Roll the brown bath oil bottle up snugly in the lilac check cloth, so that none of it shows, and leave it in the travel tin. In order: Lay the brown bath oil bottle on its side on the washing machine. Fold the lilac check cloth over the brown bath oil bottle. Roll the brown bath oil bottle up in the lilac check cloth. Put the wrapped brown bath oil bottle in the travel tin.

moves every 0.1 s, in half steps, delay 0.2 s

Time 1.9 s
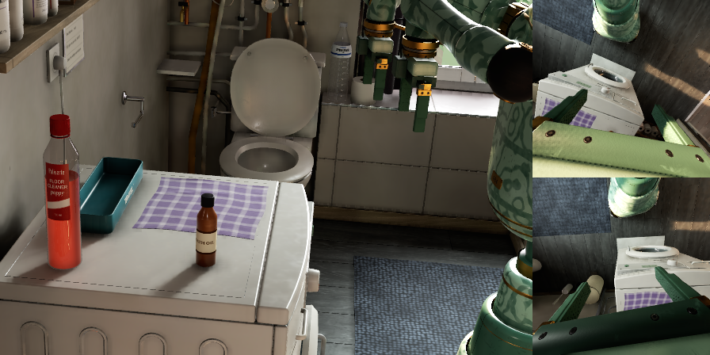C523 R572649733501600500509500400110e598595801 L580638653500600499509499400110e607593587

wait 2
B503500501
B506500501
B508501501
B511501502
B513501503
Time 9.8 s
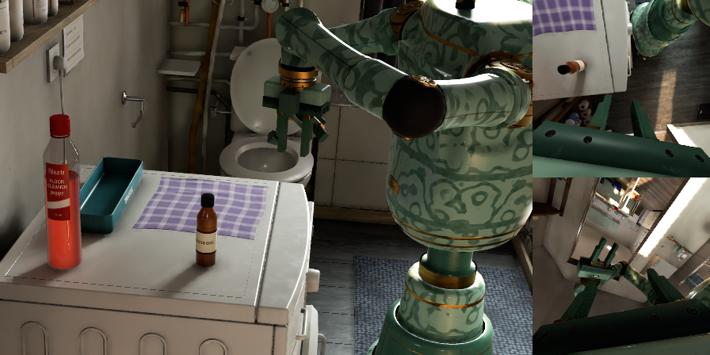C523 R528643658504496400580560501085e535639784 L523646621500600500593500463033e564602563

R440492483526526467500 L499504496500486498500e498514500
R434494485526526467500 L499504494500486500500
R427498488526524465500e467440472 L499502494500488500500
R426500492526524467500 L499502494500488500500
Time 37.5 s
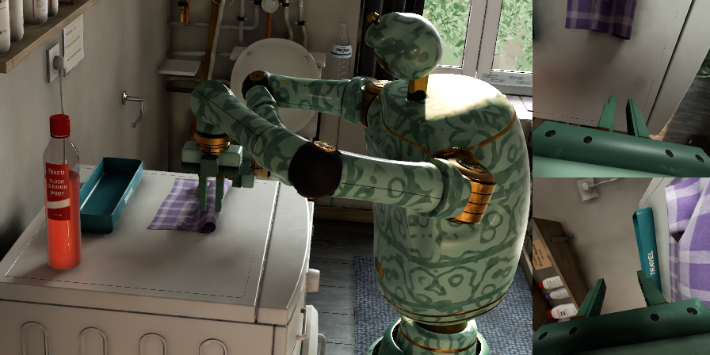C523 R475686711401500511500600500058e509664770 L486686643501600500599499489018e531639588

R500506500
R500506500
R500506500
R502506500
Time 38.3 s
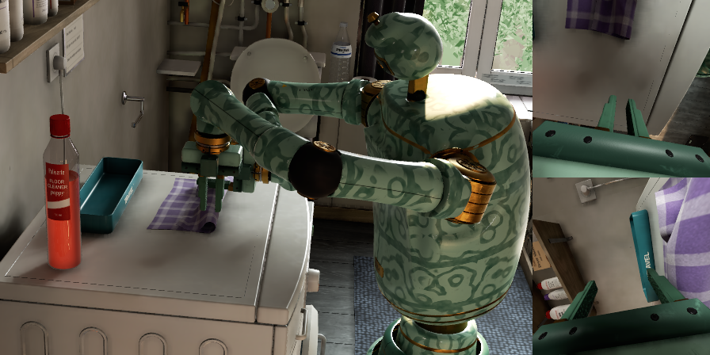C523 R475688711401500512500600500085e509667770 L486686643501600500599499489018e531639588

hold
R502502500
hold
R500502500
R500504500
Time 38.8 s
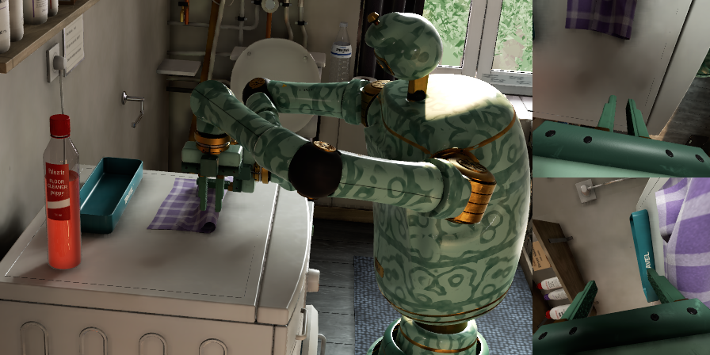C523 R475689711401500512500600500085e509667770 L486686643501600500599499489018e531639588

hold
hold
R498502500
R485502501500498500500
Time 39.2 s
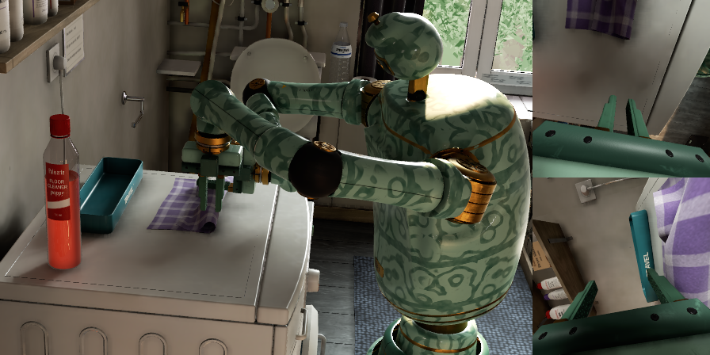C523 R475689711401500512500600500085e509667770 L486686643501600500599499489018e531639588

R473502502
R465504503
R458504505
R454504506
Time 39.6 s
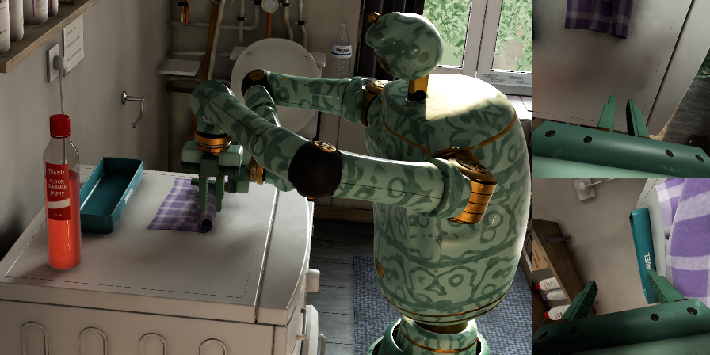C523 R469689711401500511500600500084e508659768 L486686643501600500599499489018e531639588

R450504505
R448504505
R445506506
R445506506
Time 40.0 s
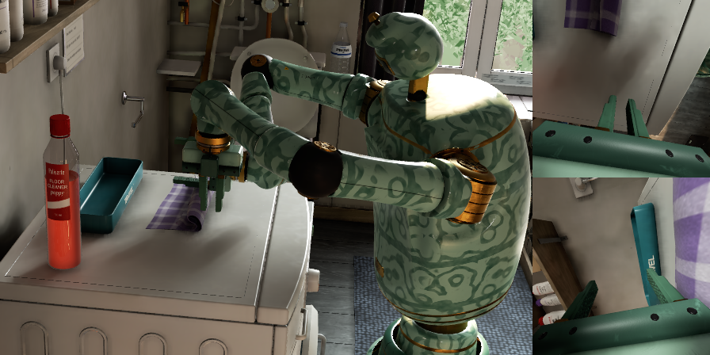C523 R457689712401500511500600500084e508649766 L486686643501600500599499489018e531639588

R445504506
R445504506
R449504507500498502500
R456500507501498506500
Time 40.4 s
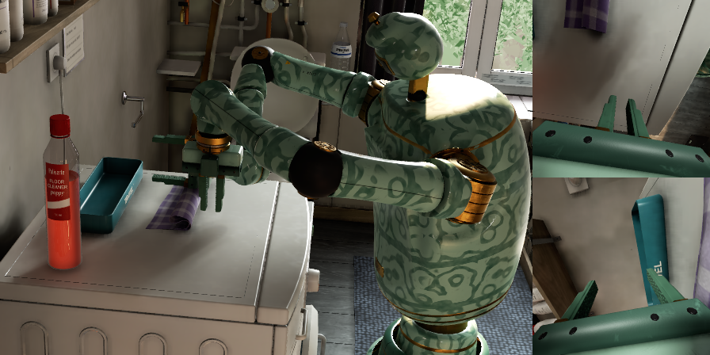C523 R447689714401501511501600500084e508645765 L486686643501600500599499489018e531639588

R462494506500500508500
R466496505501500506500
R471502504
R483504502
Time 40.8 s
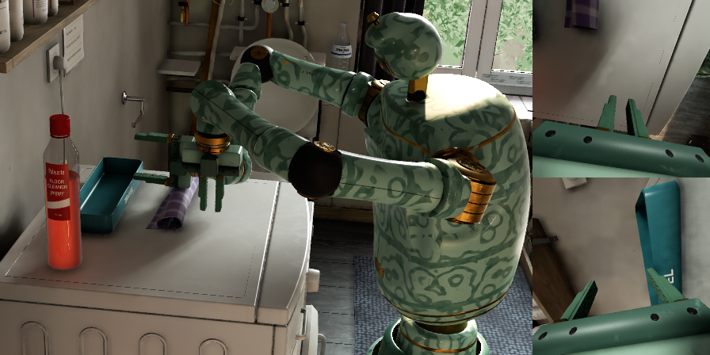C523 R437689715401497511497600500085e507645763 L486686643501600500599499489018e531639588

hold
hold
R500502500
hold
R502494500
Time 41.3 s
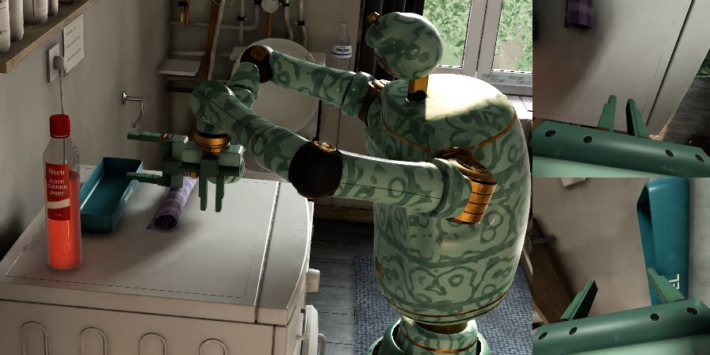C523 R435689715401498511498600500085e507644763 L486686643501600500599499489018e531639588

R510486500
R531484497e507520526
R555488494e510544539
R571494493498502500500e511556541
R575500492e508552528
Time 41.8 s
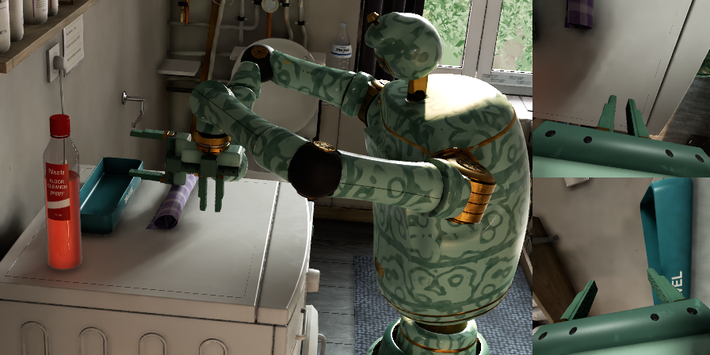C523 R440686714401497511497600500085e508648768 L486686643501600500599499489018e531639588

R557508494500500500500
R529510496500500500500
R513506499
R504502499
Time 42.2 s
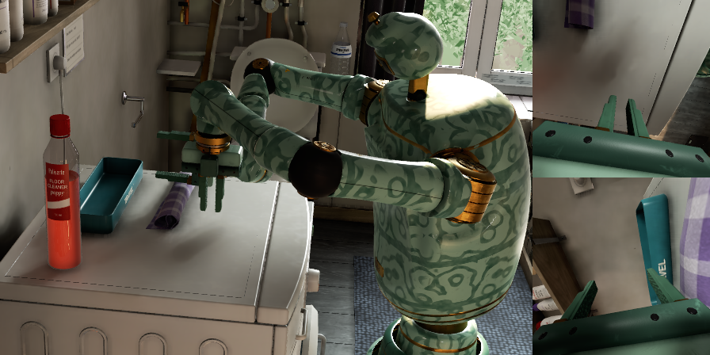C523 R454687713401499511499600500085e509656772 L486686643501600500599499489018e531639588

hold
hold
hold
hold
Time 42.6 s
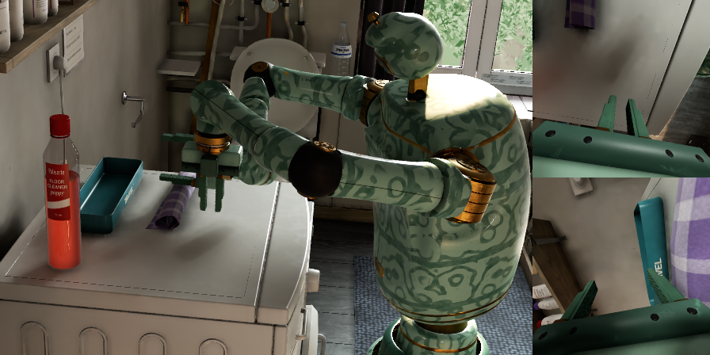C523 R454688713401498511498600500085e509657772 L486686643501600500599499489018e531639588

hold
R500502500
R500510502500500498500
R495516503501500496500
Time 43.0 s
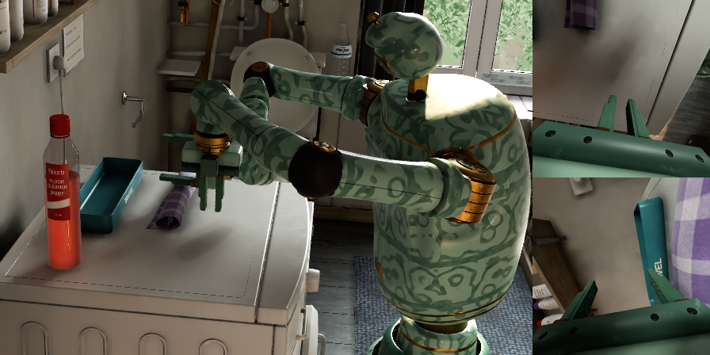C523 R454688713401498511498600500085e509657772 L486686643501600500599499489018e531639588

R483512502
R469510503500500500500
R460506506501500504500
R458502507502500509500
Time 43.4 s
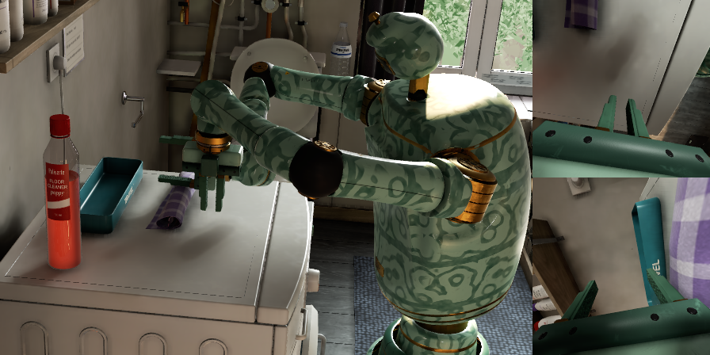C523 R450689713401499511499600500083e509656771 L486686643501600500599499489018e531639588

R454500506502498511500
R451500508502498511500
R451500508502500511500
R451498508502500511500
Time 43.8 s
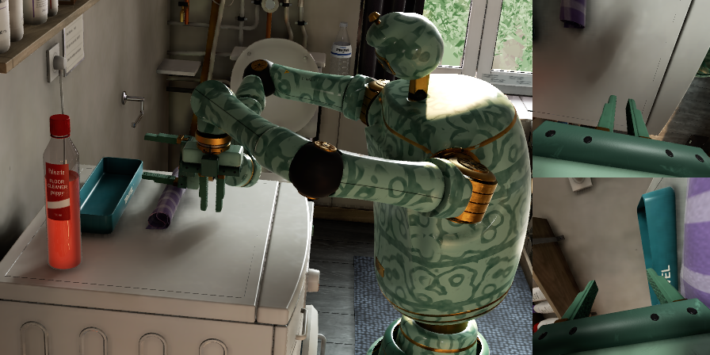C523 R442688714401493511494600501083e508655769 L486686643501600500599499489018e531639588

R452498506500500508500
R456498507500500508500
R464496504502500509500
R473494502
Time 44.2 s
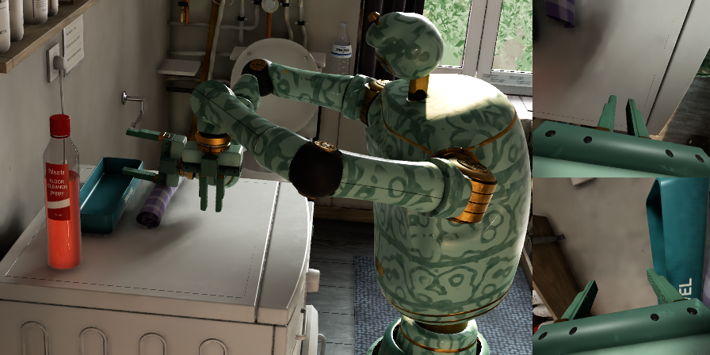C523 R430686716401488511488599501085e507654766 L486686643501600500599499489018e531639588

R485498501501500504500
hold
hold
hold
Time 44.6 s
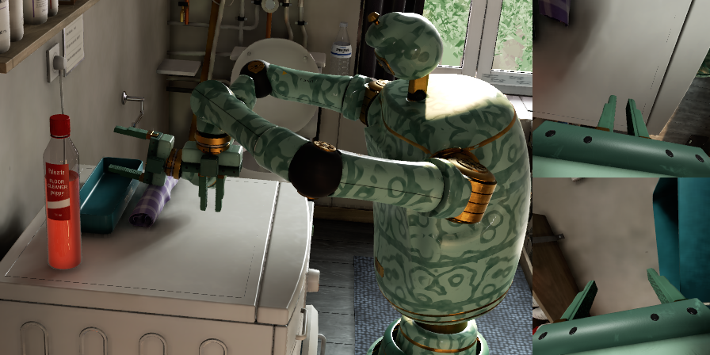C523 R426685716402485511485599502085e507655765 L486686643501600500599499489018e531639588

hold
R500490502498500498481
R502482502498500491500
R508484500498500481500e510482521
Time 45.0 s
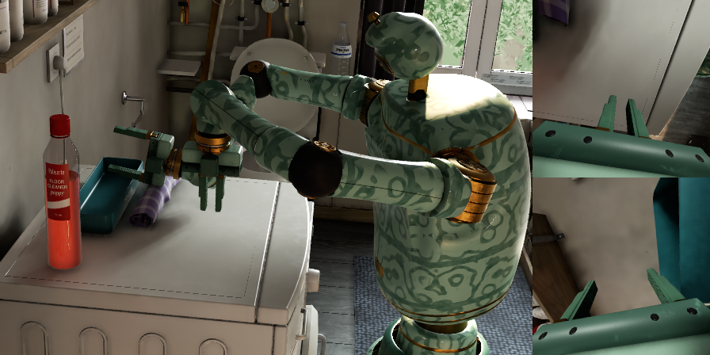C523 R426685716401487511487599502080e507654765 L486686643501600500599499489018e531639588

R515494497496500471500e513478525
R519506498494500460500e514468521
R523516497494500452500e515460518
R527520498495500450500e513460513
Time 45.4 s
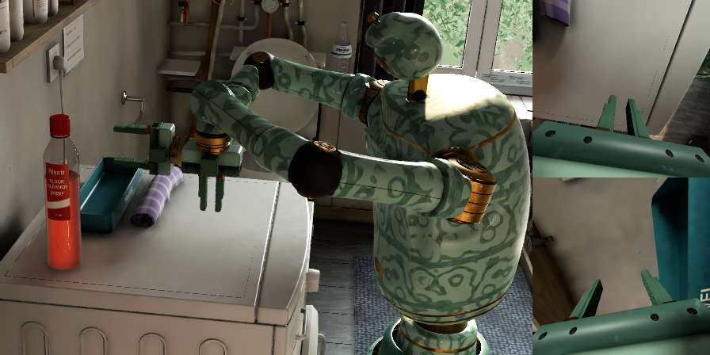C523 R429684716401509511509600499066e509648770 L486686643501600500599499489018e531639588

R529520496493500449500e512462509
R529520496493500447500
R531518497493500447500
R533518497493500449500
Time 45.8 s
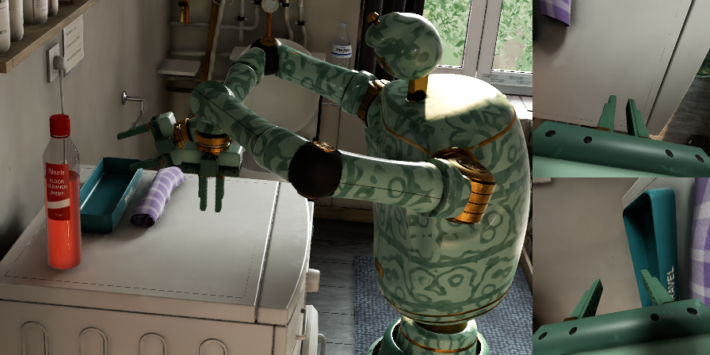C523 R435688715412547510547588495066e512640772 L486686643501600500599499489018e531639588

R533518497495500450500
R533520497495500448500
R536516496493500447500
R538516496493500447500
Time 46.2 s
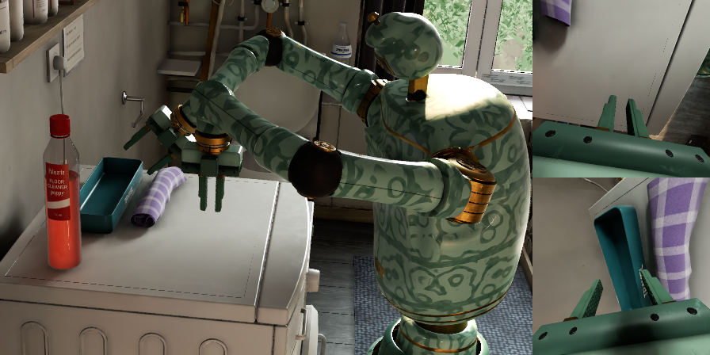C523 R443692714437577507577564492066e513635772 L486686643501600500599499489018e531639588

R536514496495500450500
R531512497495500458500
R528510496496500464500
R519506498497500475500
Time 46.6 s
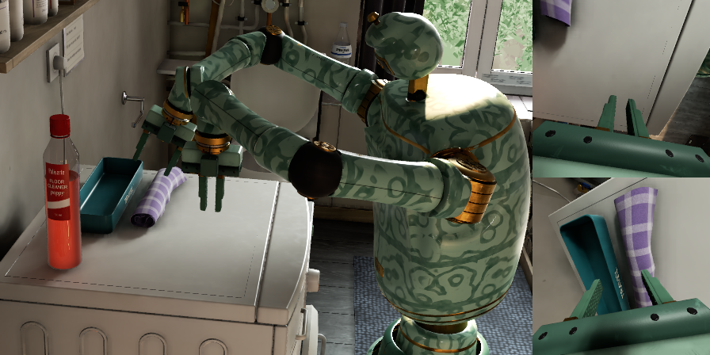C523 R451695714472596502595528490066e512634769 L486686643501600500599499489018e531639588

R511502498497500485500
R506500499
R502500500500502498500
hold
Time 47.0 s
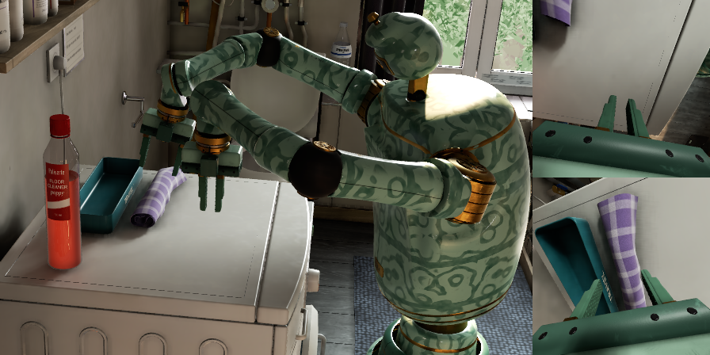C523 R453696713482598501598518490066e511635767 L486686643501600500599499489018e531639588

hold
R502512500
R502524500502500498500
R502534500e495508495
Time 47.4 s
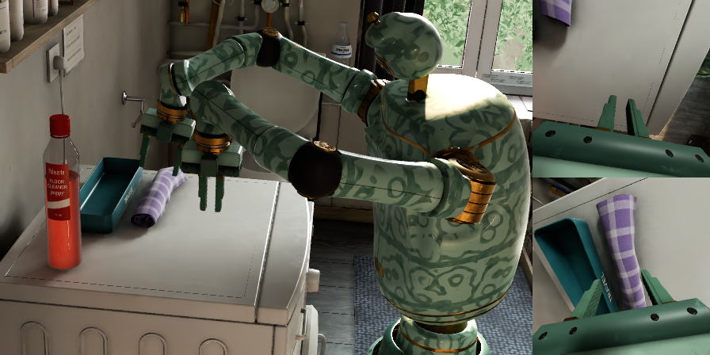C523 R453698713482598502598518489066e511635766 L486686643501600500599499489018e531639588

R502538498
R502538500
R500536502
R500532500
